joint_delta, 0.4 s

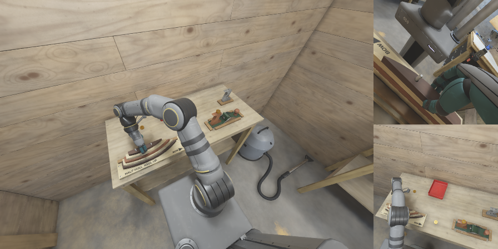R joints -1 44 34 80 -4 94 -146, 390 184 977, 1 -1 -100, -100 -2 -1, 21, tips 13 21 104, 17 54 105, 4 55 105. Torso joints 587. Base. Camera 8 125 1554, 57 -28 -77, -44 -90 0

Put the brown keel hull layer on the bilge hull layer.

R500500500500500500500508t500494500i500506500m500506500
